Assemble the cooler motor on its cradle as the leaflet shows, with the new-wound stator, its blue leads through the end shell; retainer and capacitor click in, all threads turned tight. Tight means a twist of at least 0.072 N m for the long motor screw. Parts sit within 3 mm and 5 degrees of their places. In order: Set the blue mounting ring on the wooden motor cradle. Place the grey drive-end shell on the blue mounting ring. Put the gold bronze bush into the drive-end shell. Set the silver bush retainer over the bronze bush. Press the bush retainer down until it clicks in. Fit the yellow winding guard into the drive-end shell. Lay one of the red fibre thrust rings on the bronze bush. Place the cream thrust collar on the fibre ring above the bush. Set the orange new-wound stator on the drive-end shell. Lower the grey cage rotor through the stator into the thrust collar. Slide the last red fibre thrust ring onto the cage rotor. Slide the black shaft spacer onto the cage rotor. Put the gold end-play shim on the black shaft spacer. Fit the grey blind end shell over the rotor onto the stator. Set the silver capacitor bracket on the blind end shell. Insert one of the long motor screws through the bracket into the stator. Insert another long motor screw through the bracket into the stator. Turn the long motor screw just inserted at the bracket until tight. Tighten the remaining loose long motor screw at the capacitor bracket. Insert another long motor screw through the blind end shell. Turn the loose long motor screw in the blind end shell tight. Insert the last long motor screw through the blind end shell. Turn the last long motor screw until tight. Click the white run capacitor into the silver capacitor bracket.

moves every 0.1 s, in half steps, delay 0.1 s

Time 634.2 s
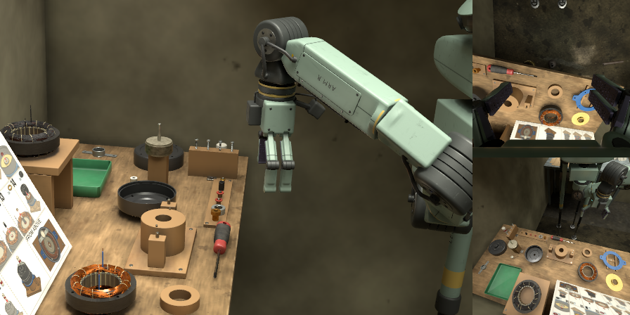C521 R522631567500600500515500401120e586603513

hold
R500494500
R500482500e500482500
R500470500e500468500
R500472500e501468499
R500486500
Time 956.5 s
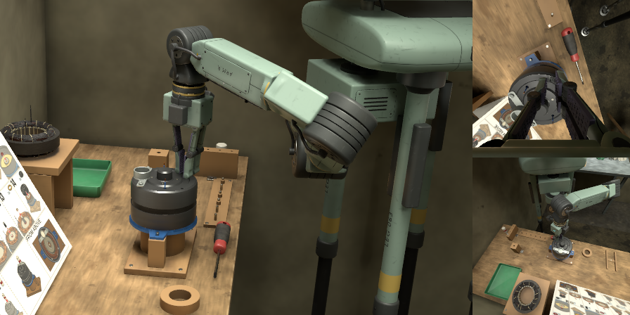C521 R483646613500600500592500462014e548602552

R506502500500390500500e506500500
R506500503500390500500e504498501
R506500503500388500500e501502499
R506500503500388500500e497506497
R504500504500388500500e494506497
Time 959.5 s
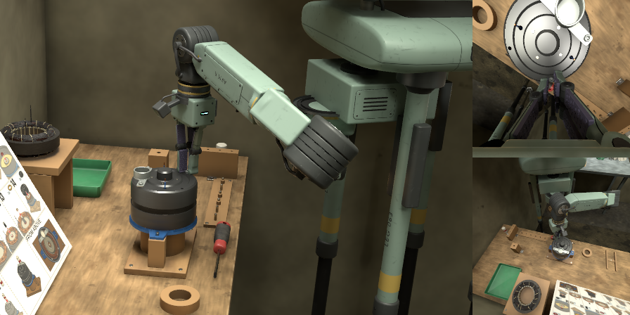C521 R485646615500600500453500588008e540611549

R501500493500608500500e501506499
R500500494500612500500e506500500
R498500493500612500500e509494502
R497500494500612500500e503500500
R496500496500610500500e499502499
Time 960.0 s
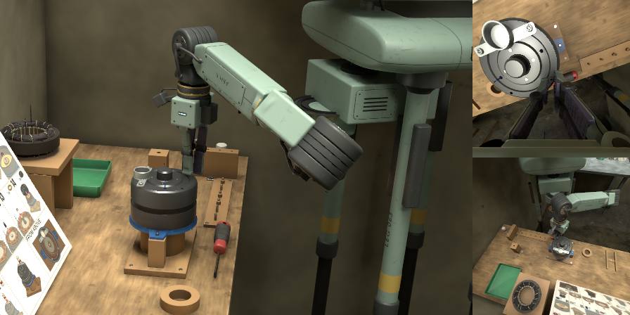C521 R485646614500600500552500586008e542611549

R496500496500610500500e500498500
R494500497500612500500e497500500
R494500497500612500500e499496501
R494500500500612500500e494502500
R493500502500612500500e494500500
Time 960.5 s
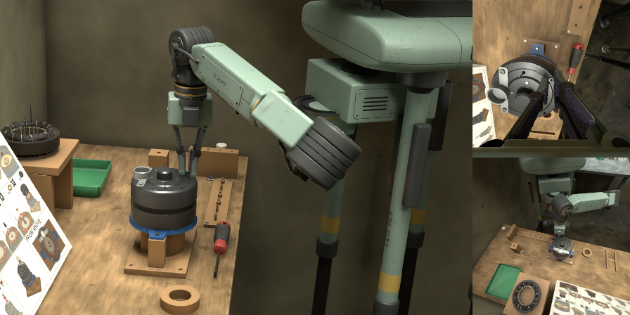C521 R483646613500600500600500499008e542611549

R494500503500610500500e493498502
R494500503500610500500e494498500
R496500504500612500500e492502500
R497500506500612500500e496496502
R497500506500610500500e493502499
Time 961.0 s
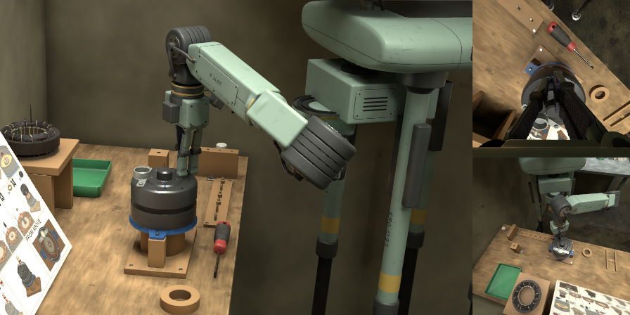C521 R482646614500600500550500413008e539611549

R499502507500610500500e490506499
R500502506500612500500e493504499
R502502507500604500500e484516496
R502502504500566500500
hold
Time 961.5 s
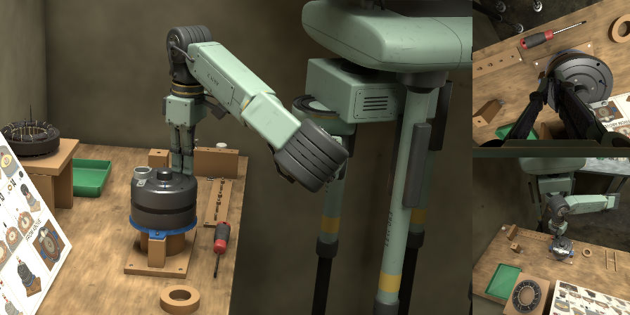C521 R482646615500600500456500410008e537613549

hold
hold
R500500500501500499506
hold
hold
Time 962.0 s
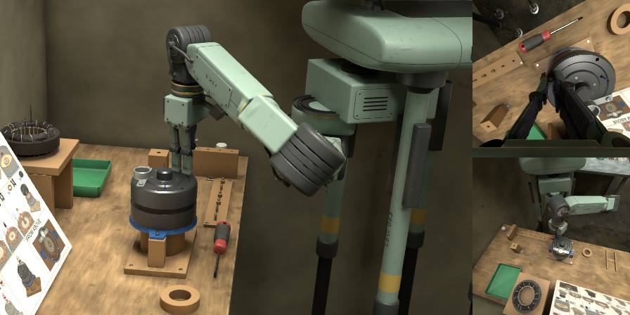C521 R482646615501600500452500412012e535615549

hold
R500502497499474501500
R498502496499432501500e537456510
R500502494500400500500
R501502493500390500500
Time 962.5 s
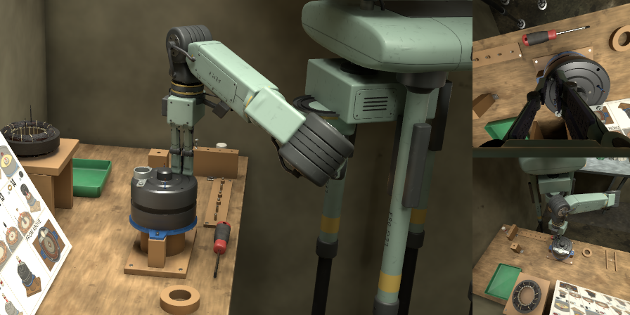C521 R482646615500600500483500401014e539610550

R501502493500390500500e536462514
R501502493501390501500e521486506
R503502494501390501500e507504498
R503502494500392500500e507502498
R506502497500390500500e511494502
